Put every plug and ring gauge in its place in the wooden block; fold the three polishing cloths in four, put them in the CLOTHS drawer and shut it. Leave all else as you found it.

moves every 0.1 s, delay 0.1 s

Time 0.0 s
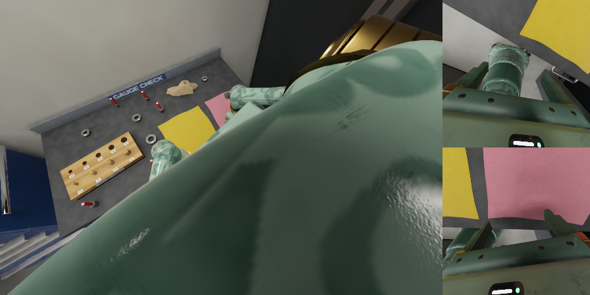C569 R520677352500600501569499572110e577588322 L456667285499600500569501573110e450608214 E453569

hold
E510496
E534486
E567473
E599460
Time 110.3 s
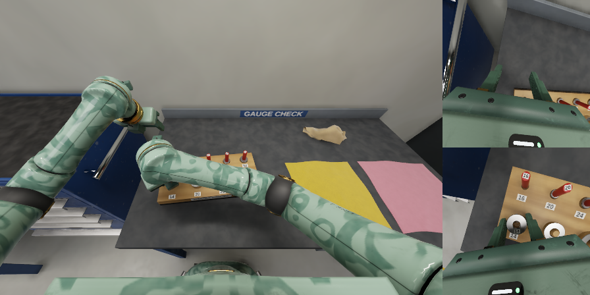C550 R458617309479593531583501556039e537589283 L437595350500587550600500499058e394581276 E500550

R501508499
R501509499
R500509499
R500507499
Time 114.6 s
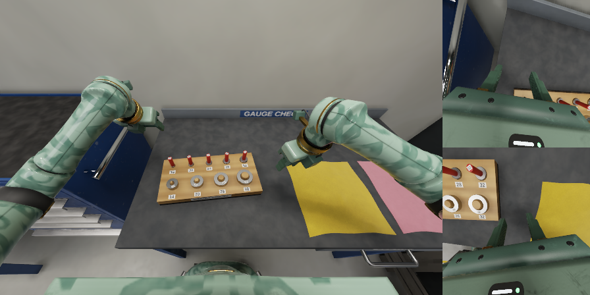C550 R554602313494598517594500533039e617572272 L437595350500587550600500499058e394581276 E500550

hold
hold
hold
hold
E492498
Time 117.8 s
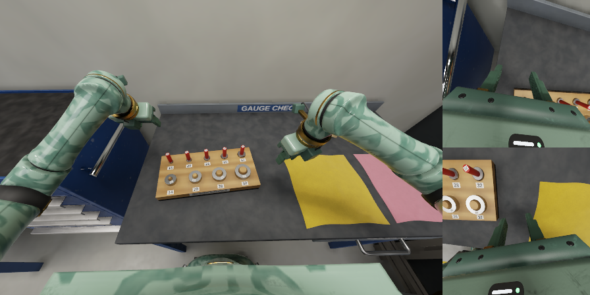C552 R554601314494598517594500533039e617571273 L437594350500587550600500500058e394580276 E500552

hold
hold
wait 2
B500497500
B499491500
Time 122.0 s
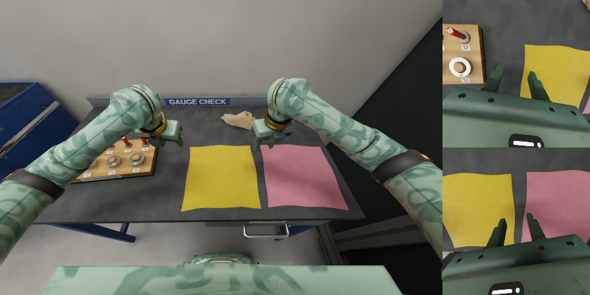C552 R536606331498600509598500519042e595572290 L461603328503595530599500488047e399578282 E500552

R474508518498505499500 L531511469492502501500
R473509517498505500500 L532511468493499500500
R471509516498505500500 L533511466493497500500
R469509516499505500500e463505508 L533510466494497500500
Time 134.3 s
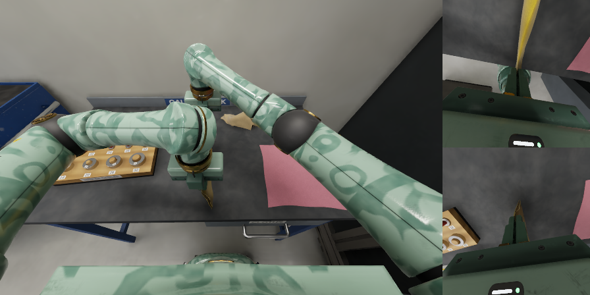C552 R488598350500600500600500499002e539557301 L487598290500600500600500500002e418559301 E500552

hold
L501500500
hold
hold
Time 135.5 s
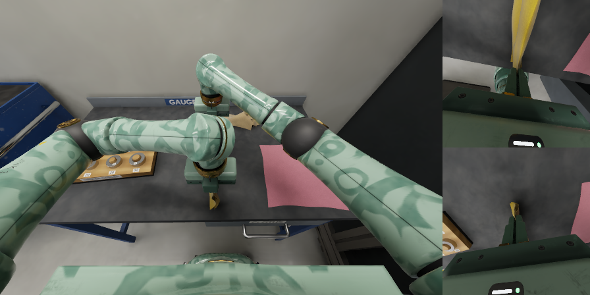C552 R495604350500600500600500499002e547563301 L495604290500600500600500500002e426564301 E500552

R518514500 L518513499e517513498
R517514500 L518513499e517513496
R517514499 L518514500
R517514499 L517515499
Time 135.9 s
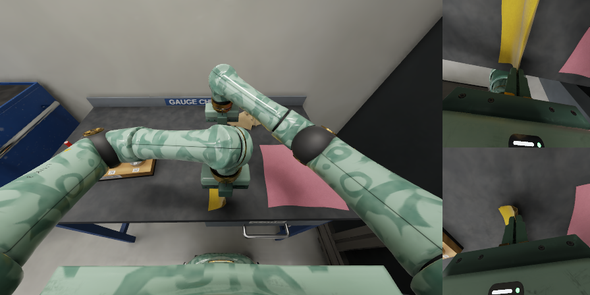C552 R503611350500600500600500499002e554568300 L504610290500600500600500500002e434570300 E500552

R517515500 L516515499
R517515500 L517515499
R517515499 L517514499
R517515500 L517514499e516515491
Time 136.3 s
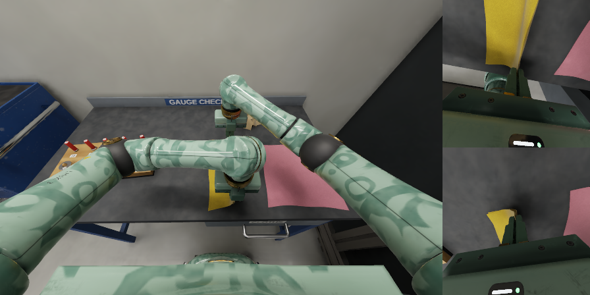C552 R511618350500600500600500499002e561573298 L511617290500600500600500500002e441575298 E500552

R517515500 L517514500e515516490
R517514500 L517514500e515514491
R517514499 L517514499
R518513499 L518513499
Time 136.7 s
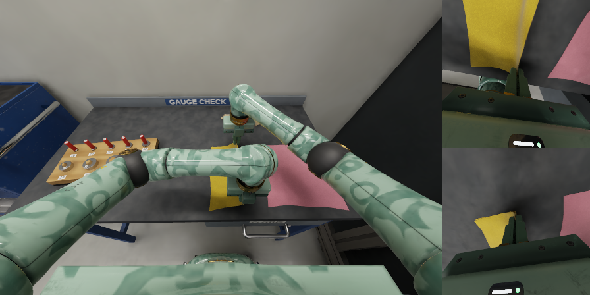C552 R520625350500600500600500499003e568578295 L520624290500600499600500500002e450582293 E500552

R517512500 L518512499
R514510500 L514509499
R510506500 L510506500
R505503499 L505503500
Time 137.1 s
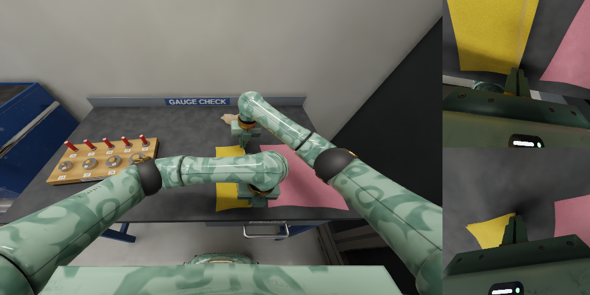C552 R526630350500600500600500499003e571580294 L526629290499600500600501500002e455584290 E500552

hold
R500500500
hold
hold
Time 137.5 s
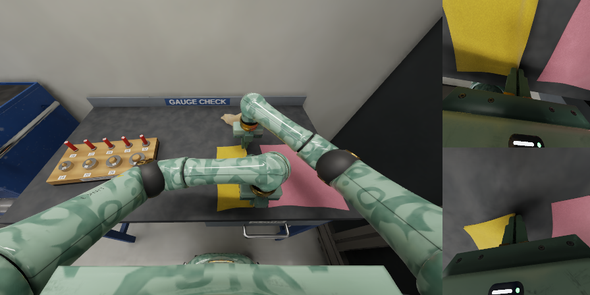C552 R527630350500600500600500499003e572580293 L527630290500600500600500500002e456585290 E500552

R500499499500500500528 L500499499500500500528
R500498499500500500532 L500498499500500500531
R500498500
R500497500 L500498500
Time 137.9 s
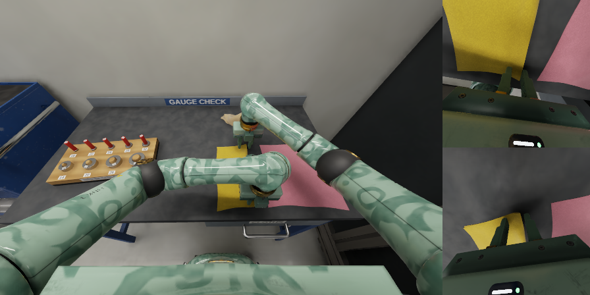C552 R527630350500600500600500499035e572580293 L527629290500600500600500500033e456585290 E500552

hold
hold
hold
R501487499 L499487500
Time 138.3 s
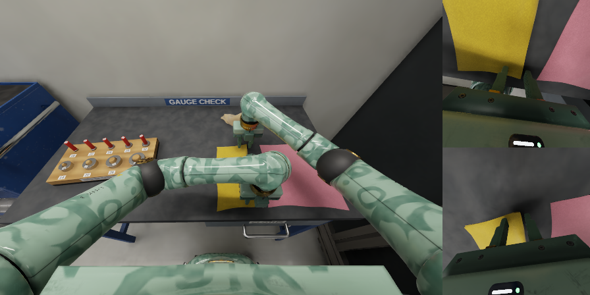C552 R527630350500600500600500499035e572580294 L527629290500600500600500500033e456584290 E500552

R502475498500499500500 L498475501500501500500e500486509
R503477497500494500500 L495478503501506500500
R505485497500489500500 L492487504501512500503
R507490496501486500500 L487491506501514499500
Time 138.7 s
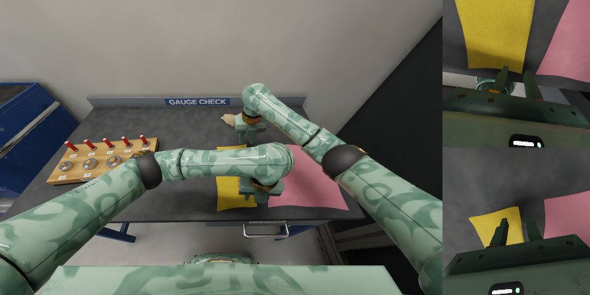C552 R529621349500600501600500508035e575577295 L525621291500600501600500490035e454580294 E500552

R509492495501485501503 L484492507501515499500
R510494494501485501500e511504495 L480493507501515500500
R511495494501485500500 L478495508501515500500
R511495493501485500500 L477496509501515500500e478504499
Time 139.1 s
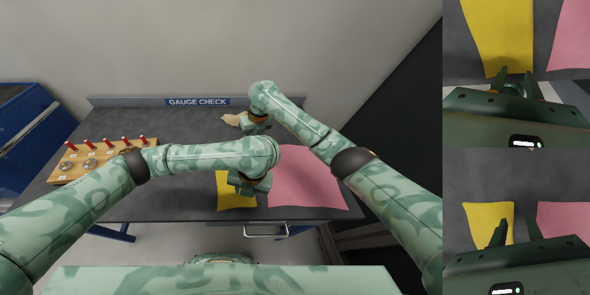C552 R532618347498600502596501528038e580578293 L518618294502600502596499470036e448579295 E500552

R512495492501485500500 L477496509501515500500e478505498
R512496491501485501500 L477497510502515500503
R511498491501485501500 L478498511502515500500
R509498491501485500500 L481498511501515500500
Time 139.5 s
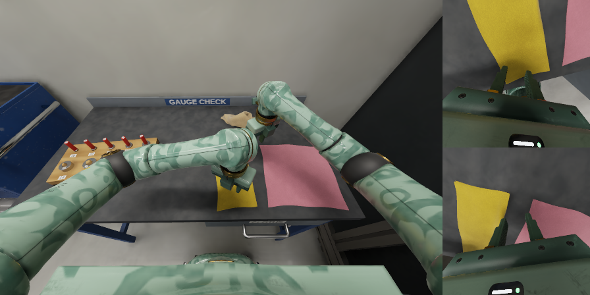C552 R538616343497600504585501552038e588579290 L506616299504600504584499446036e436582294 E500552

R508498491501485500503 L483498510501515500500
R507499491501485501500 L488499510501515500500e490507494
R505499490501485501500 L492499511501515499500e495509493
R502500489500485501500 L495500511501515499500e497508494
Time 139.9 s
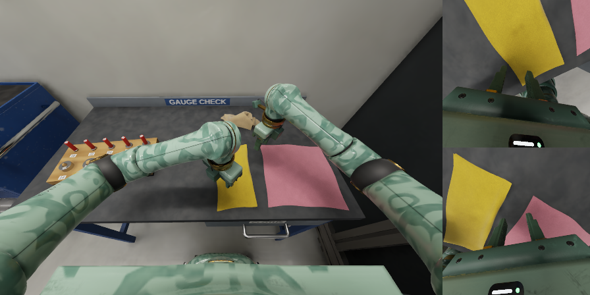C552 R541616339495600505573500569041e591580287 L501616304505600504572499430039e431583292 E500552

R501500489500485500500 L495500511501515499500
R500500488500485500500 L496500511501515499500e497501498
R498500488500485501500 L497500511501515499503e496497501
R497500488500485501500 L497500510501514499500
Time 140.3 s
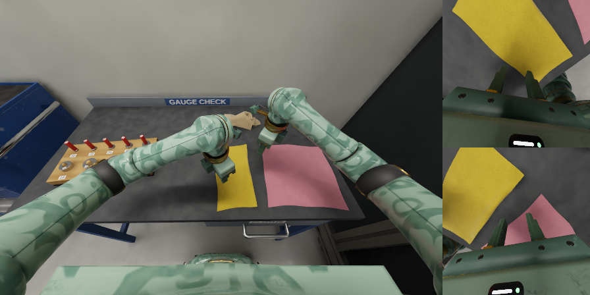C552 R541616334493600504552500585041e594582284 L499616309508600504551499414042e429585290 E500552

R496501487500485501503e501508494 L497501510501515499500
R495501486501485501500 L497501509500515499500
R494501485501485501500 L497501509500515499500
R493502485500485501500 L497502510501515499500
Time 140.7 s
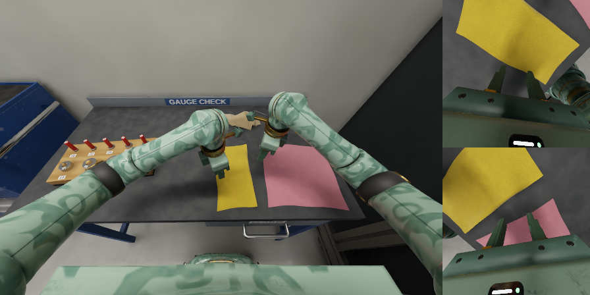C552 R539616329491599503534500594044e595585282 L498616313510599502532499405042e429586290 E500552

R491502485500485501500 L498502509501515499500
R490502484500485501500 L498502509501515499500e505506495
R490503485500486501500 L498503509501514499500e505507495
R492502488500488501500 L498502507501511499500e504505496
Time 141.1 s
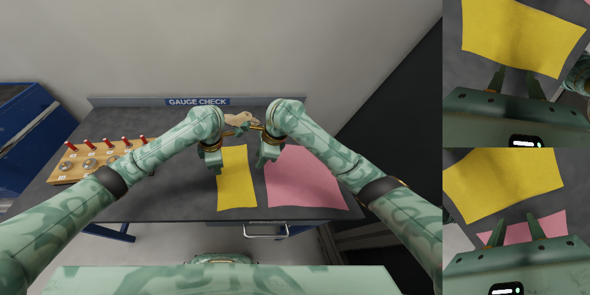C552 R535618322488599501508500600044e594588279 L497618318512599500507499400042e430590287 E500552

R494502491500492501500 L498502504501508500500
R497501495500496500500 L499501502500504500500
L500500500500501500500
hold
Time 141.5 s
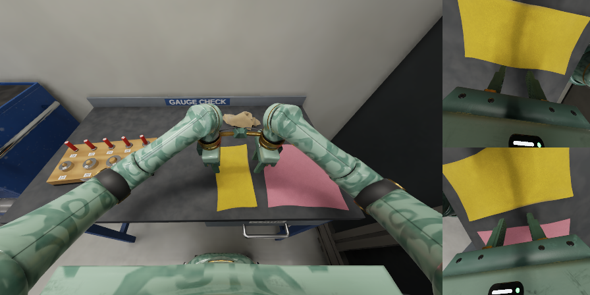C552 R533619319488599500500500600044e594589279 L496619319512599500499500400042e431590287 E500552

hold
R496502500500501500500 L502502499
R493505500500502499500 L505505498500501501500
R491508500500502498500 L506508497500503502500
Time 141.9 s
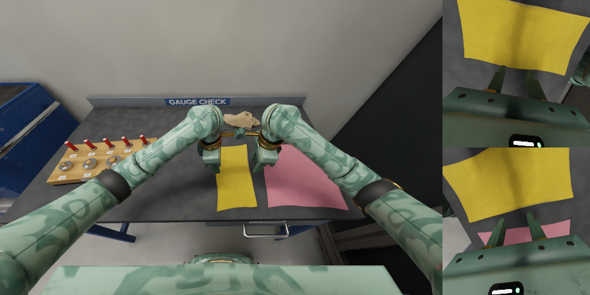C552 R531620319489599500502500600044e593589279 L497620319512599500499500400042e432591287 E500552

R490509501500502498500 L506510496500503502500
R490510501500502499500e487509499 L505511496501502502500
R492512500500503498500 L504511497501502502500
R495512499500503498500 L503511498500503502500
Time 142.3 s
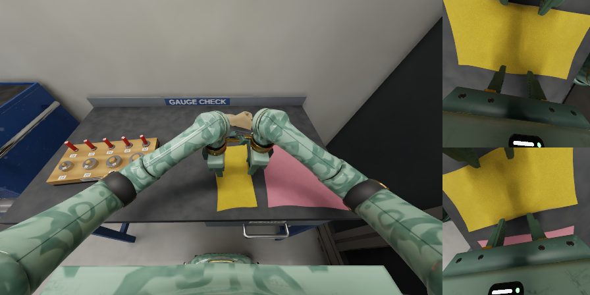C552 R527625320492600500505500600044e587592279 L500625318508600500495500400042e435593285 E500552

R497512499500502498500 L502511499
R497513500 L502512499500501500500e506509491
R498513500501501500500 L501512499
R500510499 L501509500
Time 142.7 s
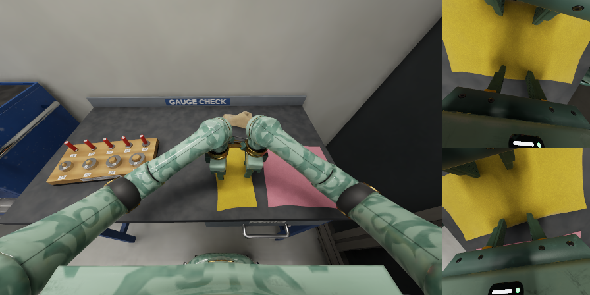C552 R526631320493600500508500600044e585595277 L500630318507600499492499400042e438596282 E500552

R500507500 L500506500
L500503500
hold
R500502500
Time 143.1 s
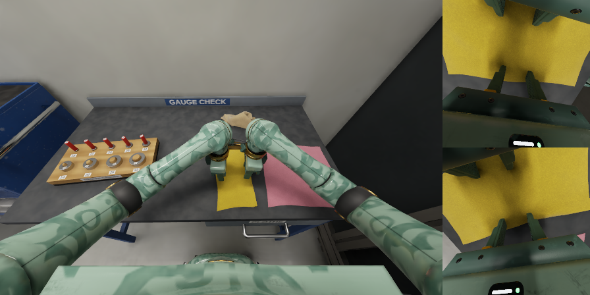C552 R526632320493600500508500600044e584596277 L500631318507600499492500400042e438597282 E500552

hold
R500502500500500500490 L500502499500500500490
hold
R500502500500500500497
hold
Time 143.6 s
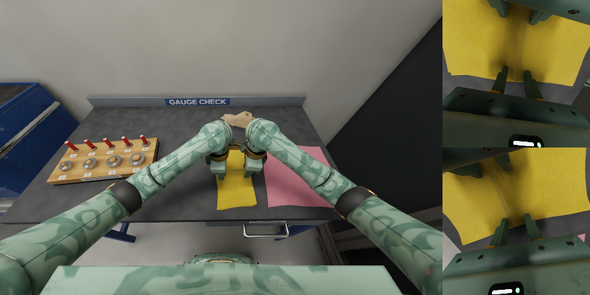C552 R526632320493600500508500600033e584596277 L501631318507600500492500400033e438597281 E500552

R500502500500500500490 L500502500500500500490
hold
R500502499500500500497 L500502500500500500497
hold
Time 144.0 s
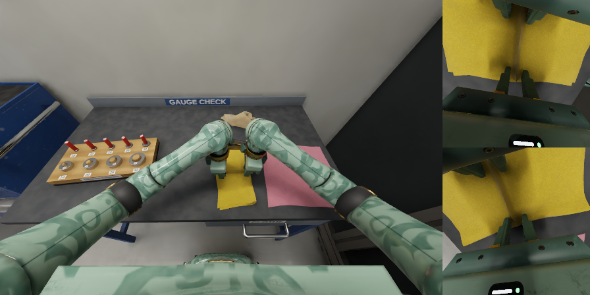C552 R526632320493600500508500600022e584596277 L501631318507600500492500400021e438597281 E500552

R500502500
R500502500500500500490 L499502499500500500490
hold
R500502499500500500497 L500502500
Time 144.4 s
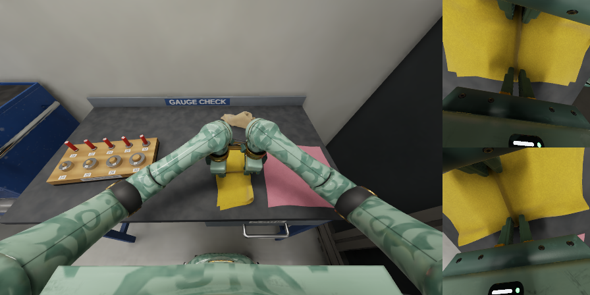C552 R526632320493600501508500600013e584596277 L500631318507600500492501400011e438597281 E500552

hold
hold
R500502499500500500494 L499502500499500500494
R500502499500500500494 L499502500499500500494
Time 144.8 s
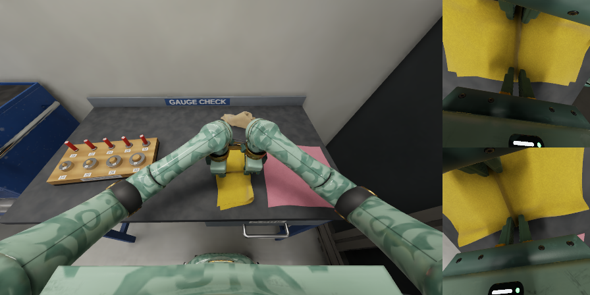C552 R526632320493600501508499600007e584596277 L501631318507600499492500400003e438597282 E500552

hold
hold
hold
hold
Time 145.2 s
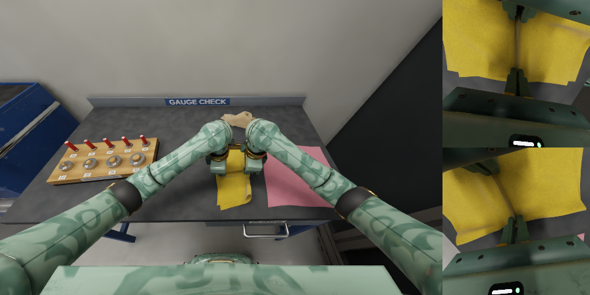C552 R526632320493600501508499600007e584596276 L501631318507600499492500400003e438597282 E500552

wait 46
L500500500500500500509
L500498500500500500527
L500496499
L499496499
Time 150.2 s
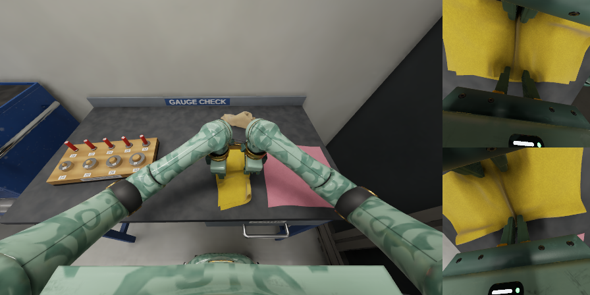C552 R526632320493600501508499600007e585596276 L501631318507600499492500400030e438596282 E500552

L499497500
hold
hold
hold
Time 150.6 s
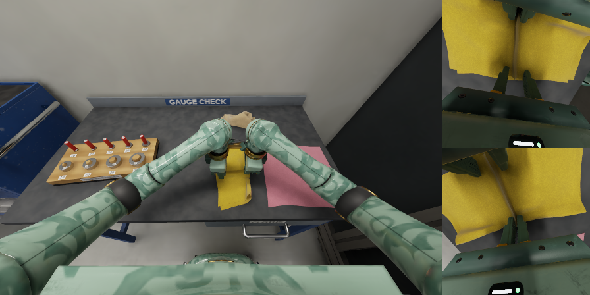C552 R526632320493600501508499600007e585596276 L500630318507600499492500400030e437596282 E500552

L498499500500499497504
L496498500500499493512
L495497500500498490500
L496499500499498488500
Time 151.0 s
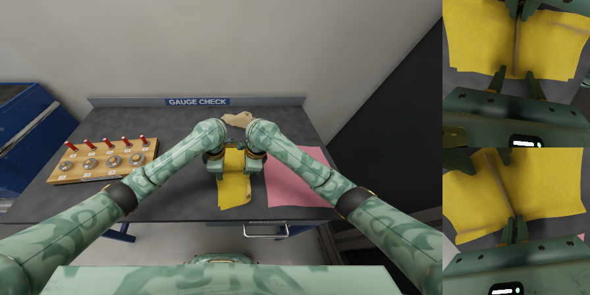C552 R526632320493600501508499600007e585596276 L499629318516599499494500400042e434598279 E500552

L497502500499498488500e491513482
L499505500500499490500
L500506499500500494500
L500505499500500498503
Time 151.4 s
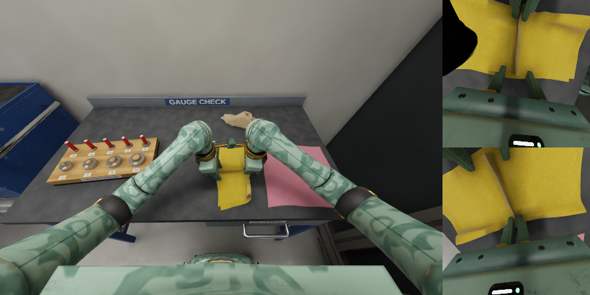C552 R526632320493600501508499600007e585596276 L498631318531595499495500400042e431603273 E500552

hold
hold
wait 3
L500502500499500500490
hold
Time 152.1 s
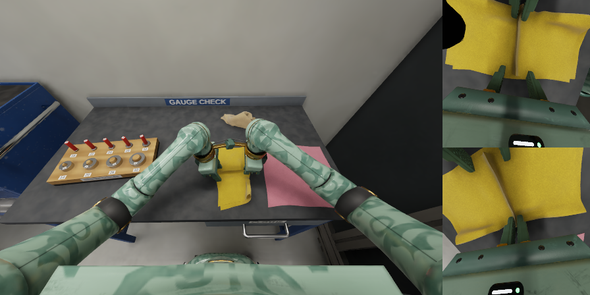C552 R526632320493600501508499600007e585596276 L498631318531595499496500400036e431603273 E500552

hold
hold
L500502499500500500490
L500502499500500500490
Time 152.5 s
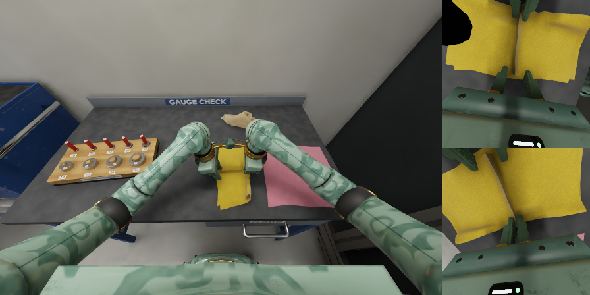C552 R526632320493600501508499600007e584596276 L498631318532595499496500400026e430603273 E500552

hold
hold
L500502499499500501490
L500502499499500501490
hold
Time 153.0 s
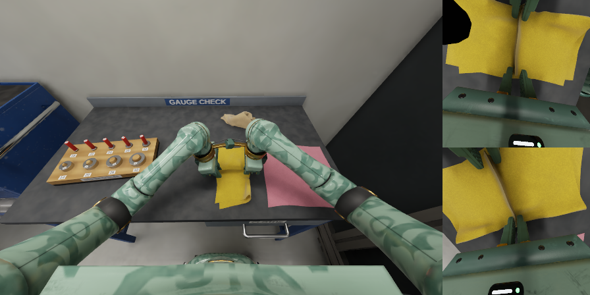C552 R526632320493600501508499600007e584596276 L498631318531595499496500400016e431603273 E500552

hold
L500502499500500500492
hold
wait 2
L500501500500500501495
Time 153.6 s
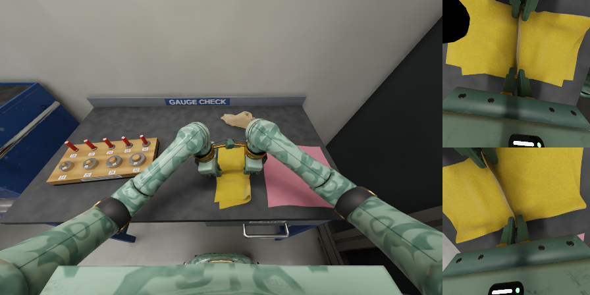C552 R526632320493600501508499600007e584596276 L498631318531595499496500400007e430603273 E500552

hold
hold
hold
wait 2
L501501500500500500510
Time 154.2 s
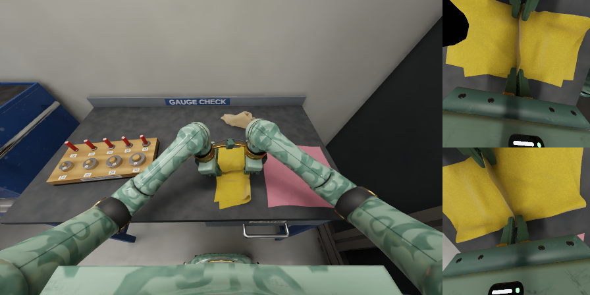C552 R526632320493600501508499600007e585596276 L498631318531595499496500400003e431603273 E500552

L501501500500500500519
L501501499
L502501499499500500513
hold
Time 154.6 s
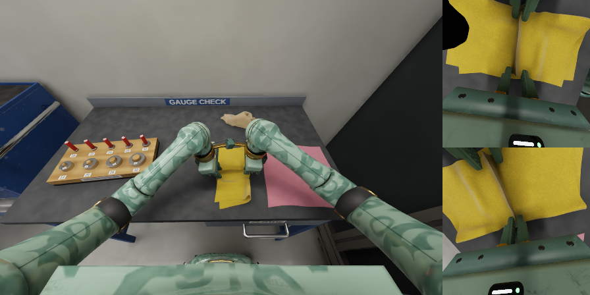C552 R526632320493600501508499600007e585596276 L498631318531595499496500400034e431603273 E500552

L502501500500500500512
hold
L502501500
L502500500
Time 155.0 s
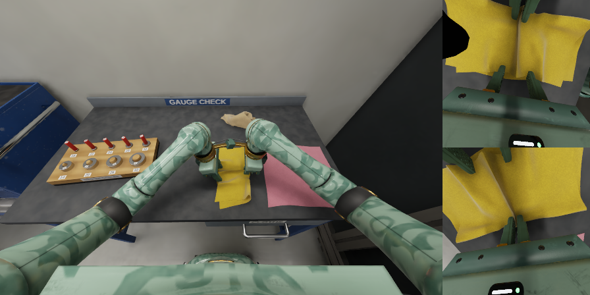C552 R526632320493600501508499600007e585596276 L499631318531595499496500400046e431603273 E500552

hold
hold
hold
L500496500
L499492500500500501500
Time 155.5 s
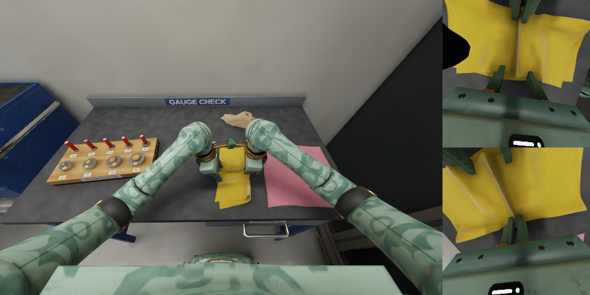C552 R526632320493600501508499600007e585596276 L499631318531595499496500400046e431603273 E500552

L497493500500500504500
L496497499500500508500
L494499500501500511500
L493500500500500513500
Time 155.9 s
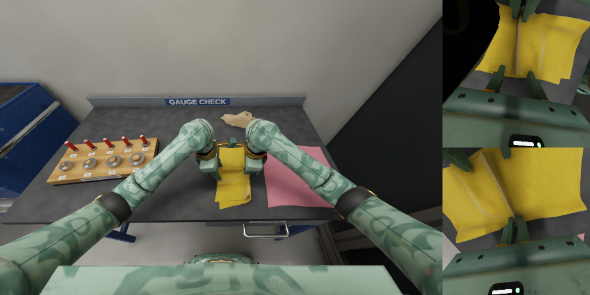C552 R526632320493600501508499600007e585596276 L498629318525597499496500400046e431600276 E500552

L492501500500500514500
L492501500501500514500
L493501500501500511500
L494501501500500507500
